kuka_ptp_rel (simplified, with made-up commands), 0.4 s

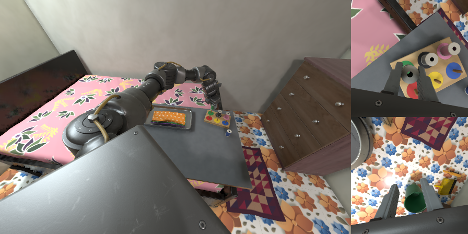R joints 106 48 -115 125 -73 -6 87, 452 -323 898, 12 -3 -99, 97 -20 12, 40. L joints 82 39 -93 63 -55 -8 102, 716 377 840, 42 -7 -90, -17 -98 0, 26. Torso joints 701. Base. Head 50 47. Camera 101 62 1397, 44 53 -73, 77 -64 0

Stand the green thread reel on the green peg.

L: PTP_REL {A1 -0.43, A2 -0.18, A3 -0.04, A4 -0.44, A5 0.47, A6 0.02, A7 -0.29}
L: GRIP(23.3)
